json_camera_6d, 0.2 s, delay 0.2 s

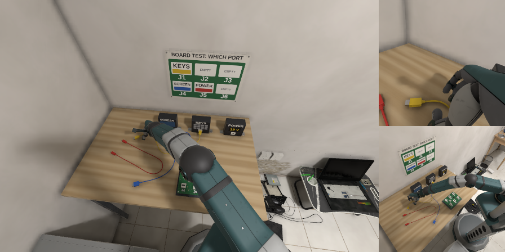R -269 45 919, -49 57 66, -2 -76 65, 22, tips 16 21 106, 16 73 108, 6 43 74. Base. Head 38 51. Camera 783, 0 -63 -77
{"arm": {"position": [-0.269, 0.045, 0.919], "rotation": [-0.873, -0.308, -0.379, -0.015, -0.759, 0.651], "gripper": 0.022, "thumb": [0.016, 0.021, 0.106], "index": [0.016, 0.073, 0.108], "middle": [0.006, 0.043, 0.074]}, "base": [0.000, 0.000, 0.000], "head": [0.662, 0.883]}

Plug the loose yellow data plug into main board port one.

{"arm": {"position": [-0.269, 0.042, 0.925], "rotation": [-0.873, -0.281, -0.399, -0.034, -0.781, 0.624], "gripper": 0.022, "thumb": [0.016, 0.021, 0.106], "index": [0.016, 0.073, 0.108], "middle": [0.006, 0.043, 0.074]}, "base": [0.000, 0.000, 0.000], "head": [0.662, 0.883]}
